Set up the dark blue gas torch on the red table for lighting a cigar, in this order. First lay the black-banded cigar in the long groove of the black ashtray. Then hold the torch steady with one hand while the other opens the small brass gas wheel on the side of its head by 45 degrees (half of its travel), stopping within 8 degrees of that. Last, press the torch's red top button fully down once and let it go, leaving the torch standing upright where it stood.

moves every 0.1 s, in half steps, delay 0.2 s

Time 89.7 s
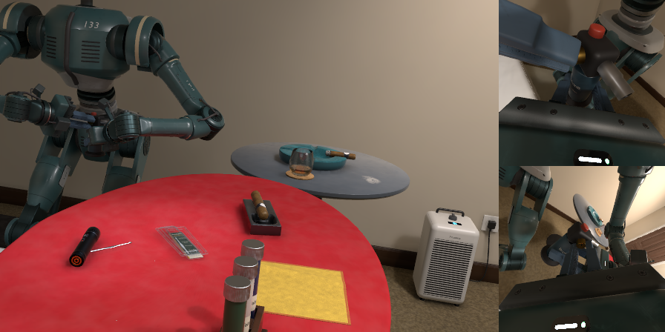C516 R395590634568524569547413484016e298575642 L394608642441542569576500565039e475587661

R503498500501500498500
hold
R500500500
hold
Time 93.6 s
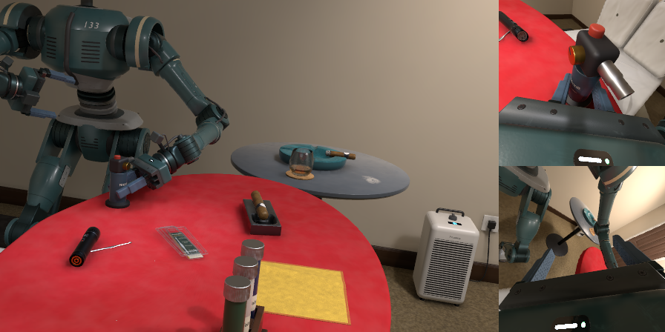C516 R380572619568524569547413483110e293565638 L429616560429542444437499578041e478586665

hold
hold
hold
hold
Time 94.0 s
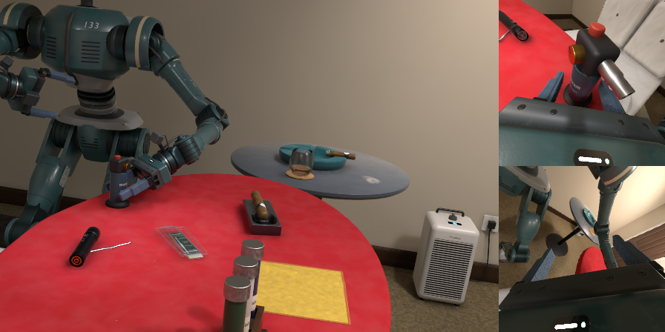C516 R380572619568524569547413483110e293565638 L429617560429542444437499578066e478586665

hold
L508500506503500497500
L517498514505498494500
L536492528513498488500
L550484540518496482500
L556462545524494475500
L550442543527494471500
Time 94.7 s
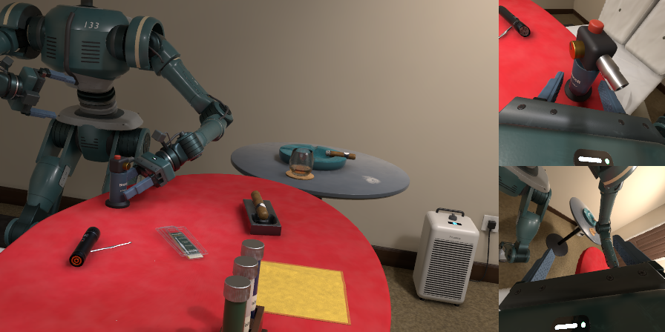C516 R380572619568524569547413483110e293565638 L434615564433550446436498577066e486578668

L536424528530494468500
L521418515530492468460e516432469
L507418501530492468460e489480448
L495424490529492469460e467508425
